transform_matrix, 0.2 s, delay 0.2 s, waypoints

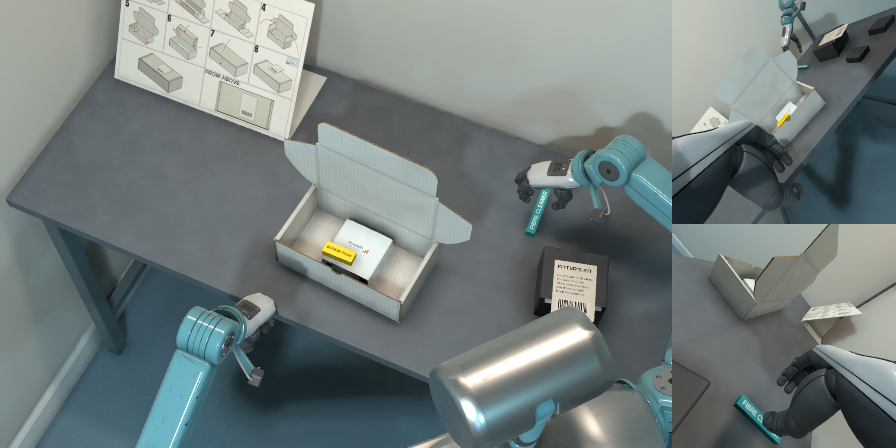R 589 -322 900, 8 -8 -99, 69 73 0, 38, tips 15 20 124, 21 73 125, 4 73 125. L 473 268 970, 7 6 -100, -64 77 0, 26, tips 15 -26 124, 21 -67 125, 4 -67 125. Base. Camera -235 359 2454, 50 -17 -85, -34 -94 -1
right matrix: -0.723 0.686 0.084 0.589 0.681 0.728 -0.081 -0.322 -0.117 -0.001 -0.993 0.900; gripper: 0.038; thumb: 0.015 0.020 0.124; index: 0.021 0.073 0.125; middle: 0.004 0.073 0.125
left matrix: -0.764 -0.642 0.066 0.473 -0.639 0.767 0.061 0.268 -0.089 0.004 -0.996 0.970; gripper: 0.026; thumb: 0.015 -0.026 0.124; index: 0.021 -0.067 0.125; middle: 0.004 -0.067 0.125
base: 0.000 0.000 0.000

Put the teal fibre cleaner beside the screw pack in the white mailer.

right matrix: -0.727 0.680 0.099 0.617 0.673 0.734 -0.095 -0.344 -0.137 -0.002 -0.991 0.845; thumb: 0.014 0.020 0.124
left matrix: -0.764 -0.642 0.065 0.473 -0.639 0.767 0.060 0.268 -0.089 0.004 -0.996 0.969
